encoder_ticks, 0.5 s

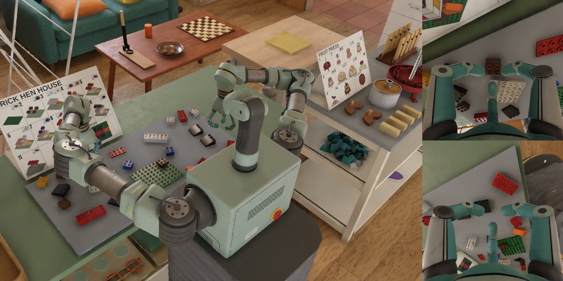R joints 95 64 -86 122 -124 118 72, 402 -316 953, 0 0 -100, -59 81 0, 32, tips 0 -24 133, 21 12 133, -20 12 132. L joints 94 19 -101 57 -113 101 -75, 637 161 892, 0 0 -100, 14 -99 0, 32, tips 0 24 133, 21 -12 132, -21 -12 132. Torso joints 315. Base. Camera -451 627 1965, 53 -55 -65, -69 -73 6
3131,2780,1072,3435,640,3395,2866,32,0,-24,133,21,12,133,-20,12,132,3116,2262,896,2699,765,3191,1193,32,0,24,133,21,-12,132,-21,-12,132,315,0,0,2048

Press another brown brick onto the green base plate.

3131,2780,1072,3435,640,3395,2866,32,0,-23,132,21,12,132,-20,12,132,3094,2260,897,2697,761,3170,1203,32,0,24,133,20,-12,132,-20,-12,132,315,0,0,2048
